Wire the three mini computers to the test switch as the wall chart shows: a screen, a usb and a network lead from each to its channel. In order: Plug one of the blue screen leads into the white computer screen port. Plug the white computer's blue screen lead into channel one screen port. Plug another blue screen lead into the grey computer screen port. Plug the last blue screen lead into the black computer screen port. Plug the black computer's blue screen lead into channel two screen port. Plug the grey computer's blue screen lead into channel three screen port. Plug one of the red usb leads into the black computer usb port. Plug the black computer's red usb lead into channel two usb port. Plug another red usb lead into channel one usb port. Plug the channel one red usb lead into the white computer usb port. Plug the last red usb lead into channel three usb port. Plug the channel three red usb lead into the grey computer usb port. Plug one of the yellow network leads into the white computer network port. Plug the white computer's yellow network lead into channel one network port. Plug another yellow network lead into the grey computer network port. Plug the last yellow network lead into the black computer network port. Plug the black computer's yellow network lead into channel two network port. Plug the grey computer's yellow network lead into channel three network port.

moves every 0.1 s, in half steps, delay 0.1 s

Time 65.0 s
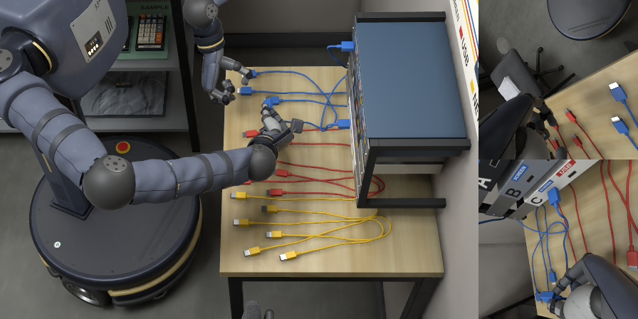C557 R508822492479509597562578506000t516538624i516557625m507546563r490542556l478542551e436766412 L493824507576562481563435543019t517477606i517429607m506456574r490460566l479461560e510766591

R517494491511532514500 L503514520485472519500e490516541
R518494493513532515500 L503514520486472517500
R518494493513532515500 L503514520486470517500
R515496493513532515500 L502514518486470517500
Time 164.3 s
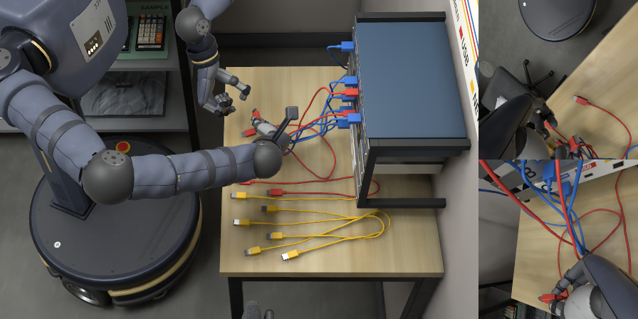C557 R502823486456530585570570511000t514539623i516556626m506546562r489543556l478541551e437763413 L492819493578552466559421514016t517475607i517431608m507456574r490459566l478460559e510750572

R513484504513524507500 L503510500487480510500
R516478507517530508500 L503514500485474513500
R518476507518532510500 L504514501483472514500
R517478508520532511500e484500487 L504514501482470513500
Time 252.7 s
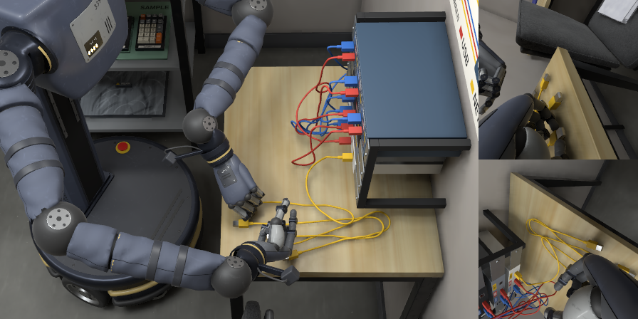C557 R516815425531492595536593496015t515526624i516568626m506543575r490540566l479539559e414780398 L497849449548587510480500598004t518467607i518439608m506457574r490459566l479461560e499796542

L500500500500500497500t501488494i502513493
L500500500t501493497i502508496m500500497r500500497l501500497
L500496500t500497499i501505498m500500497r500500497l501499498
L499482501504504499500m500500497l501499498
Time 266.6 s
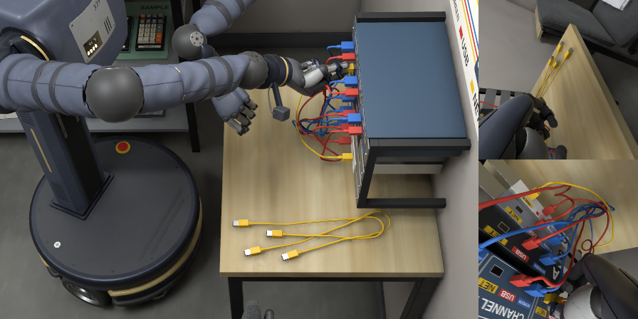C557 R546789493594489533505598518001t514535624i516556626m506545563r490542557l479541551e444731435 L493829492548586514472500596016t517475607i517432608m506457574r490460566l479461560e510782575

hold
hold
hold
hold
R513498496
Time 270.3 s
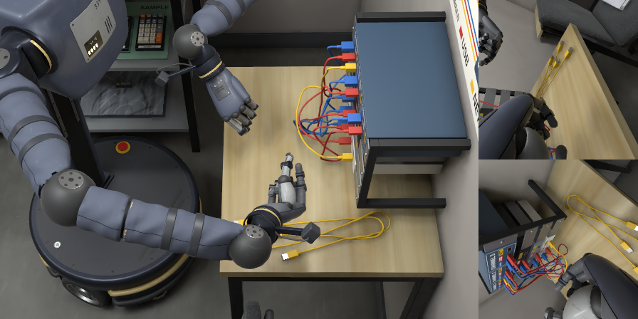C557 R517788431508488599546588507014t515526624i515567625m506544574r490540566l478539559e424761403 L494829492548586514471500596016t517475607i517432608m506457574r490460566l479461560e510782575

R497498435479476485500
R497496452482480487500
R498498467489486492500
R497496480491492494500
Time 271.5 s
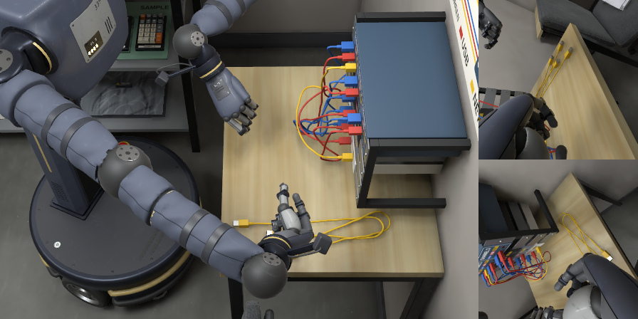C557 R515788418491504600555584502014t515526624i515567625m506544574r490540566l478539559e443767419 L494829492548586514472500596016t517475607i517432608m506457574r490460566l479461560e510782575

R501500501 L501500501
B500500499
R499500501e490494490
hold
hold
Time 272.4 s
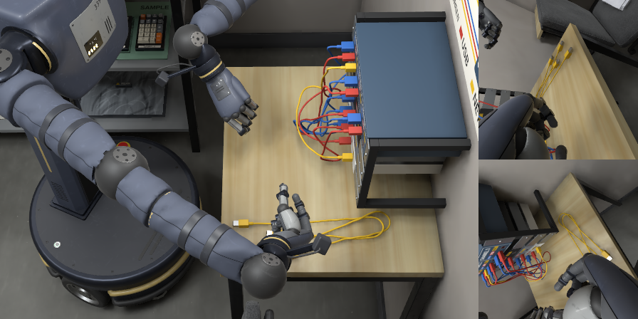C557 R515788418491504600555584502014t515526624i515567625m506544574r490540566l478539559e442766418 L494829492548586514472500596016t517475607i517432608m506457574r490460566l479461560e510782575

B500500499
B500500489
B500500472
R497500497 B500500455
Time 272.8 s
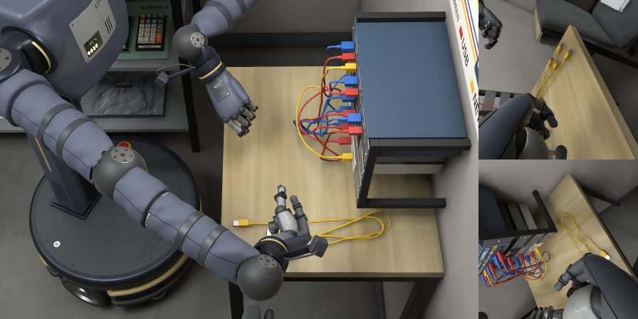C557 R509788412497504600555584499014t515526624i515567625m506544574r490540566l478539559e437766416 L492830487549587512477500597016t517475607i517432608m506457574r490460566l479461560e512782571

R495500493 L497500494 B500500448
R495500493 B500500452
Re491496493 B500500465
R503498507 B500500484
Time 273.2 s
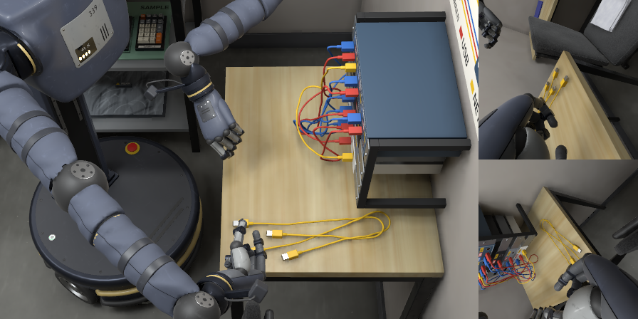C557 R493788397509503600554584492014t515526624i515567625m506544574r490540566l478539559e421766410 L485830474550586506489500599016t517475607i517432608m506457574r490460566l479461560e516782553

R506498509 L503500507
hold
hold
hold
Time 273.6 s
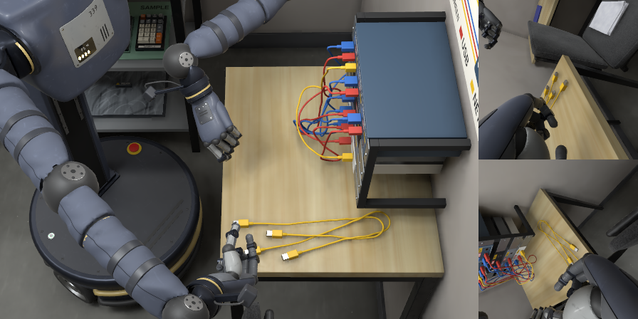C557 R493788398509504600554584492014t515526624i515567625m506544574r490540566l478539559e420766410 L486830474550586506489500599016t517475607i517432608m506457574r490460566l479461560e516782553

hold
R509506501496504499500 L510502482500498500500
R518514502491506496500 L523506463500496500500
R529526500485512494500 L536510437500494500500
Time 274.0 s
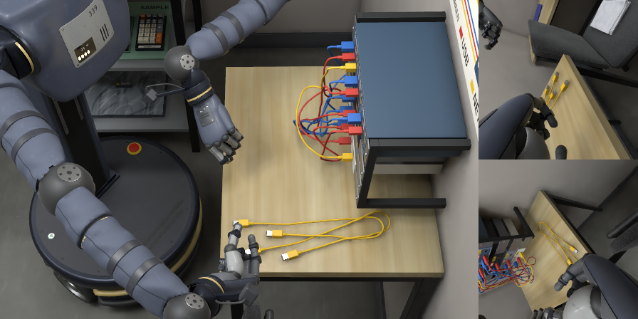C557 R495790398511507599555583488014t515526624i515567625m506544574r490540566l478539559e417765408 L488830471550586506488500599016t517475607i517432608m506457574r490460566l479461560e516783551

R540536501478516493500 L546512418500494500500
R545540502476518493500 L549512410500494500500e488498450
R544538503476518493500 L552512410500492500500e484498445
R534528504482514495500 L552512410498492499500e479500442
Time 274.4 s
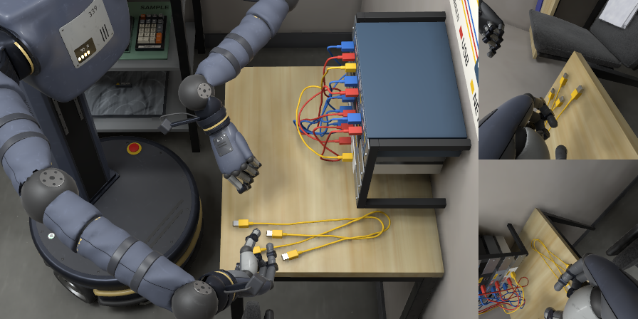C557 R505798398523522595556576469014t515526624i515567625m506544574r490540566l478539559e412762404 L498833452549586510482499598016t517475607i517432608m506457574r490460566l479461560e513783540

R522518503488510497500 L552512410497492501500e476502443
R512510501492506497500 L552512410497492501500
L552512410498494499500
L550514408498494499500
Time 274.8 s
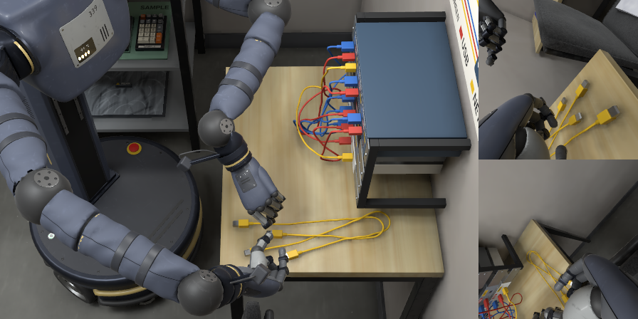C557 R508801399528527592557573462014t515526624i515567625m506544574r490540566l478539559e410761404 L510836433548587513476499597016t517475607i517432608m506457574r490460566l479461560e507784527

R500500500 L548514412498494499500
L540510431498494499500
L528506451
L514502476498498499500
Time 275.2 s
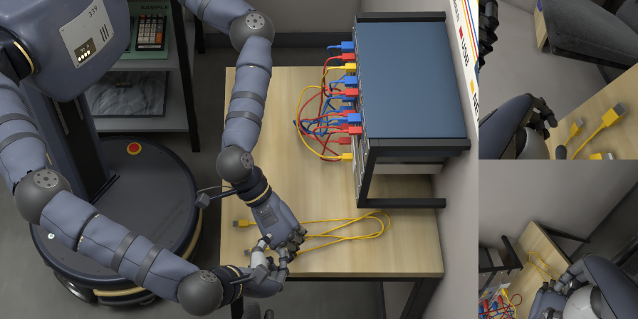C557 R508801398528527592557573461014t515526624i515567625m506544574r490540566l478539559e410761404 L519838417548587515472499596016t517475607i517432608m506457574r490460566l479461560e497785514

L505500493
hold
hold
hold
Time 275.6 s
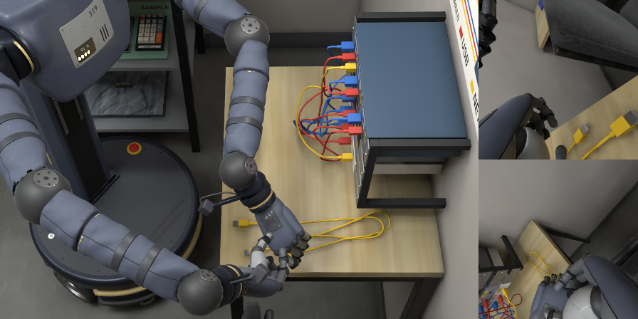C557 R508801399528527592557573461014t515526624i515567625m506544574r490540566l478539559e410761404 L519838417548586515472500596016t517475607i517432608m506457574r490460566l479461560e496785513

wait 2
R501500498
L500500500
R500500500
hold
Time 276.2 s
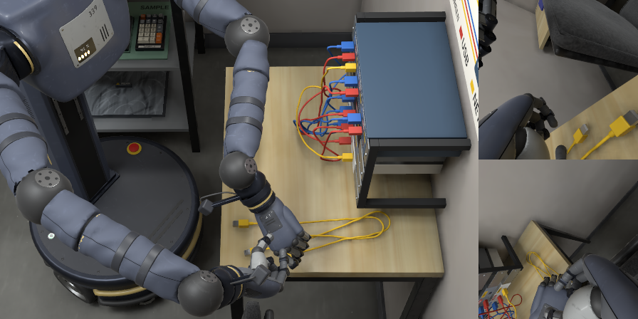C557 R508801398528527592557573462014t515526624i515567625m506544574r490540566l478539559e411762404 L519838417548586515472500596016t517475607i517432608m506457574r490460566l479461560e496785513

hold
L500512500499498502500
L499524497
L501534496499496502500e488510492
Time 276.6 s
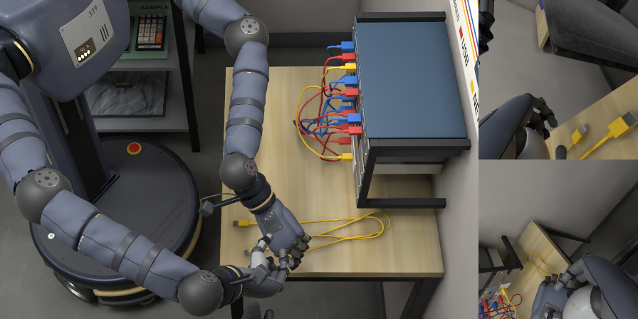C557 R508801398528527592557573461014t515526624i515567625m506544574r490540566l478539559e411762404 L519841416547587515471500596016t517475607i517432608m506457574r490460566l479461560e495786512

L502536497499496502500
L501530498
L500522500t500496500i500504500
L501512496t500496499i500503499
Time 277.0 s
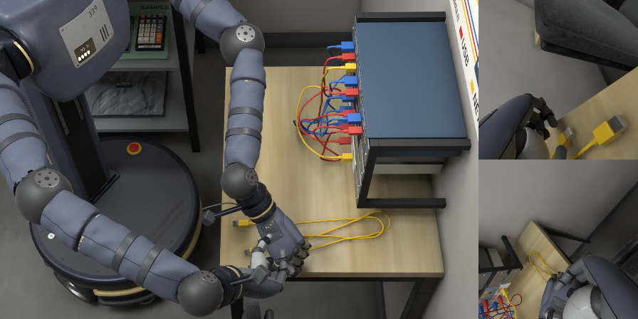C557 R508801398528527592557573461014t515526624i515567625m506544574r490540566l478539559e411762404 L519847416546587515469500595015t517474607i517432608m506457574r490460566l479461560e493789511

L503504492t501497500i500503500
L501506496t501497499i501503499r500500499l500500499
L499510502t501494497i501507497m500500497r500500497l500500497
L499508504t500498500i500505500m500500501r499500500l500499500
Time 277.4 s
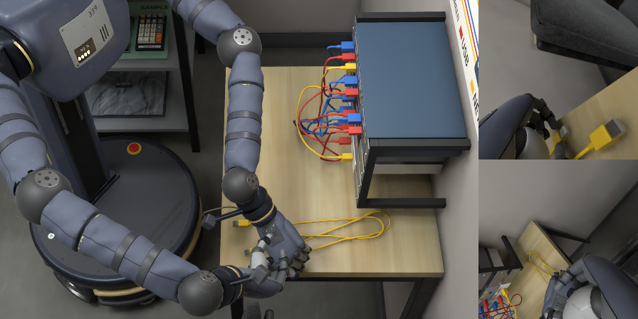C557 R508801398528527592557573461014t515526624i515567625m506544574r490540566l478539559e411762404 L519849415546587515469500595007t518469606i518437607m506457574r490460565l479461559e492790510

Lt500498501m500500501r500500501l500500501
L499500502501500498500t500502501i500499501
Lt501496498i501504498m500500498r500500499l500500499
Lt501491495i502509495m500500497r500500497l501500497
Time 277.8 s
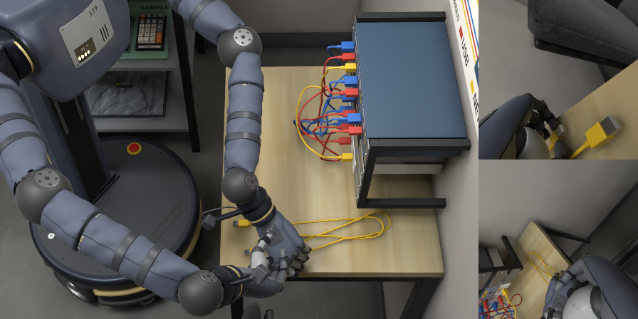C557 R508801398528527592557573461014t515526624i515567625m506544574r490540566l478539559e411762404 L519849415547587515469500595004t518467605i519440607m506457573r490460565l478461559e492790510

L500500500499500497500t501488494i502512494m500500497
Lt501488495m500500497r500500497l501499497
L498496499501500498500i502512495m500500497r500500497
L499480502504506498500m500500497l500500498
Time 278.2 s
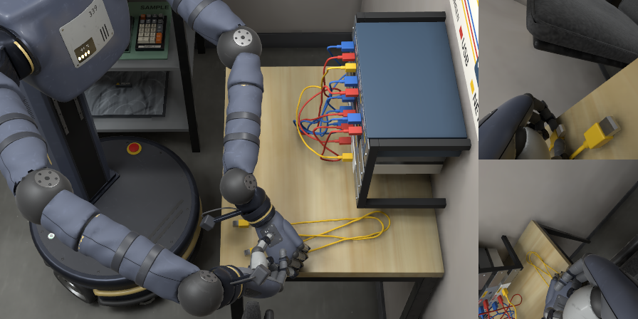C557 R508801398528527592557573461014t515526624i515567625m506544574r490540566l478539559e411762404 L519849415548586516470500595003t518466606i518441607m506457569r490460561l479460555e492790510

L498466503508512496500t501488494m500500497r500500497l500500498
L497460512512520493500i502512493m500500497l500500498
L494464520514526493500
L492476529517528492500m500500497r500499498l500499498
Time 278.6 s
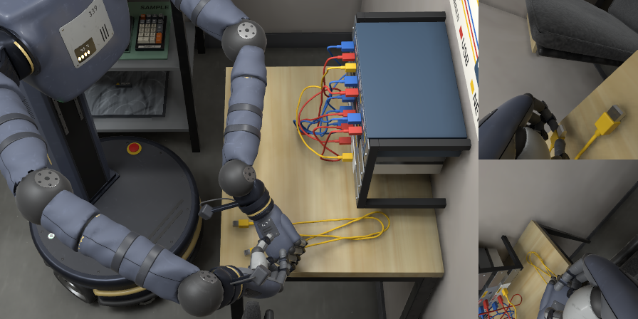C557 R508801398528527592557573461014t515526624i515567625m506544574r490540566l478539559e411762404 L518842418554583515483493598003t518467606i518441608m506457566r490460559l479460553e496786513

L489484534518530491500e530478527
L488488535520532489500e529478529
L488488535520532489500m500499498r500499498l500499499e527474531
L487490537518532491500
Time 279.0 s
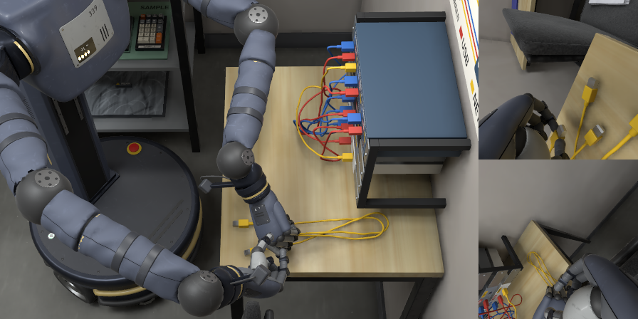C557 R508801398528527592557573461014t515526624i515567625m506544574r490540566l478539559e411762404 L516838426565575512507478597003t518467606i518441608m506456563r490459557l478459551e503781519

L489488538518532491500
L490488537520532489500m500499500r499498499
L490488537520532489500
L487488537518532491500
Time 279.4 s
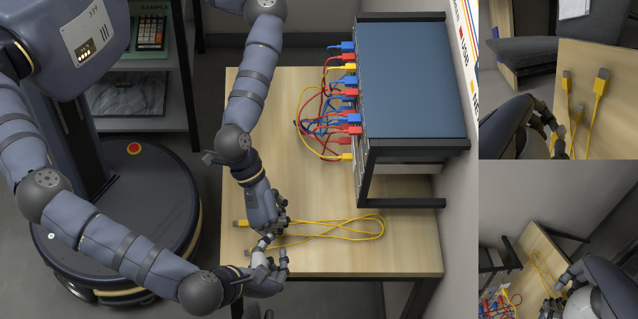C557 R508801398528527592557573462014t515526624i515567625m506544574r490540566l478539559e411762404 L514835434573569505528464589004t518467606i518441608m506455563r490457556l478458551e507776526

R501500503 L487488537518530491500
R501504516500494500500 L490490537520530489500
R502512533500486500500 L490488537520532489500
R503522556500476500500 L489488538520532489500
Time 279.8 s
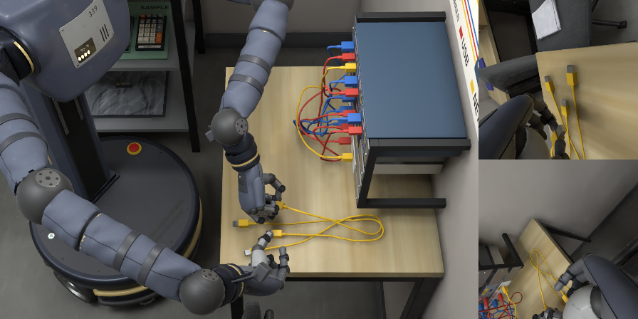C557 R508803403522527594559573466014t515526624i515567625m506544574r490540566l478539559e412762404 L511833441578562496544450574004t518467606i518441608m506455563r490457556l478458551e511771531

R505528574500468500500 L490488539520530489500e511470522
R507530582500466500500 L490488537518530491500
R509530583500466500500 L490488537518532491500
R507530585500464500500 L489488538520532489500
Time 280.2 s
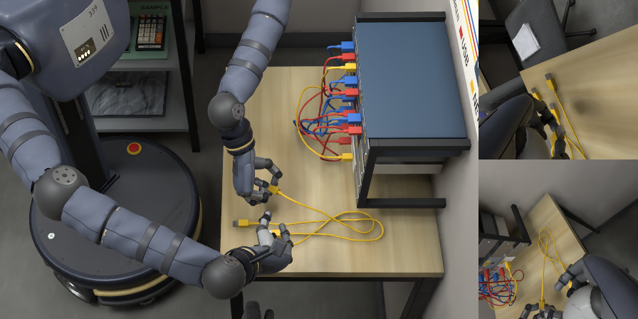C557 R509809418501527596565573479014t515526624i515567625m506544574r490540566l478539559e419766409 L509830448580558486554438557004t518467606i518441608m506455563r490457556l478458551e513766537

R506530584500464500500 L491488538520530489500
R506530584499466502500 L491488538520530489500
R506530584499466502500 L490488537520532489500
R507530585500464500500 L490486537520532489500
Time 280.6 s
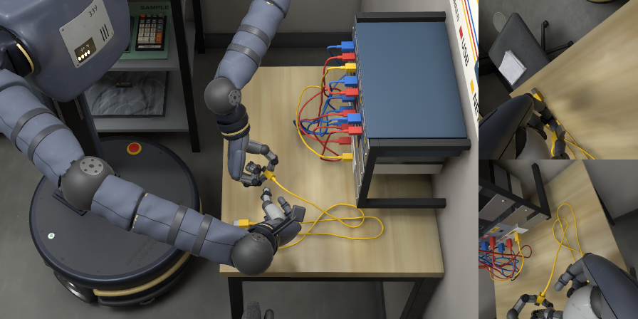C557 R509815436476527593568573497014t515526624i515567625m506544574r490540566l478539559e429771418 L507828455581553475559427534004t518467606i518441608m506455563r490457556l478458551e514760541

R507530582500466500500 L491488538518530491500e503468521
R505524567498474499500 L493490532514524493500
R503516546498482499500 L495492521511518495500
R501506520500490500500 L496496509507510497500
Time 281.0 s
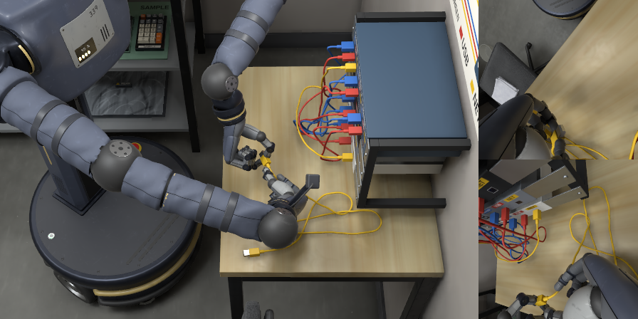C557 R509821450458528586568573510014t515526624i515567625m506544574r490540566l478539559e438776429 L506825462578552465559421514004t518467606i518441608m506455563r490457556l478458551e515755545

R498502506
hold
hold
R499502509500496500500
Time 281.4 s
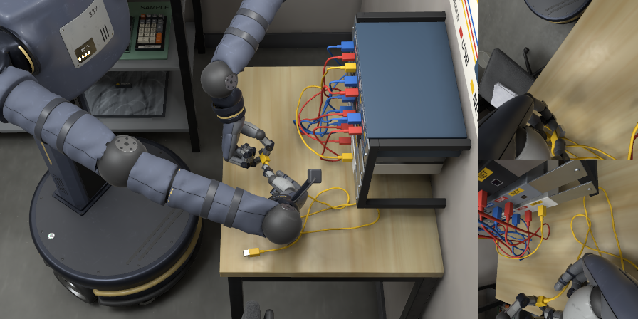C557 R509821451456527586567573511014t515526624i515567625m506544574r490540566l478539559e439777431 L505825462578552465559420512004t518467606i518441608m506455563r490457556l478458551e515755545

R496504519497490501500
R490508532496484502500
R488510535496484502500t500505500i500497500
R486510531497490501500t500506500i500496500
